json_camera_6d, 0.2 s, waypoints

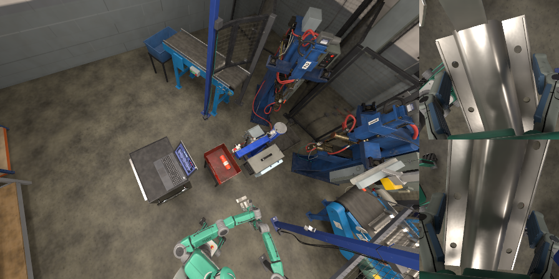R 433 802 1532, -15 15 98, 94 -29 19, 97. L 384 691 1578, -16 16 97, 94 -29 20, 97. Base. Camera 2653, 7 -38 -92
{"right": {"position": [0.433, 0.802, 1.532], "rotation": [-0.315, -0.944, 0.098, 0.937, -0.293, 0.192], "gripper": 0.097}, "left": {"position": [0.384, 0.691, 1.578], "rotation": [-0.313, -0.945, 0.098, 0.936, -0.289, 0.202], "gripper": 0.097}, "base": [0.000, 0.000, 0.000]}

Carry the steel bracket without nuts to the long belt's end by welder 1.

{"right": {"position": [0.434, 0.803, 1.531], "rotation": [-0.318, -0.943, 0.097, 0.935, -0.296, 0.194], "gripper": 0.087}, "left": {"position": [0.384, 0.691, 1.576], "rotation": [-0.317, -0.943, 0.098, 0.934, -0.292, 0.204], "gripper": 0.087}, "base": [0.048, -0.013, 0.000]}
